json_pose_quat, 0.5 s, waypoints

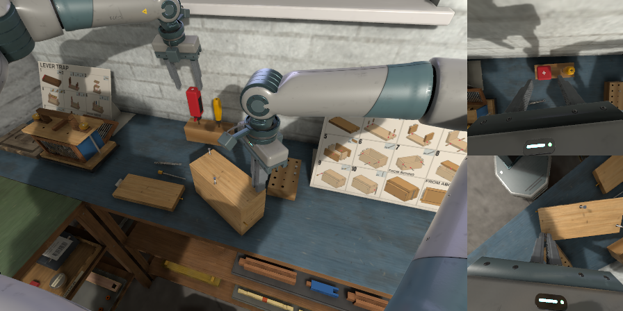R 495 -99 165, 1 0 -100, 71 70 1, 6. L 781 212 256, 24 3 -97, 10 -99 0, 66. Base. Camera 131 -166 636, 67 24 -70, 30 -95 -4
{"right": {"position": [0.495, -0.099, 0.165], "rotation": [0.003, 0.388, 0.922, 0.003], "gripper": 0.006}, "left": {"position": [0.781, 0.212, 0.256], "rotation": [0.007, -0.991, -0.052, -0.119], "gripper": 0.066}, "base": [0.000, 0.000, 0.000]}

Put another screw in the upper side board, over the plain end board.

{"right": {"position": [0.495, -0.099, 0.164], "rotation": [0.004, 0.387, 0.922, -0.001], "gripper": 0.019}}
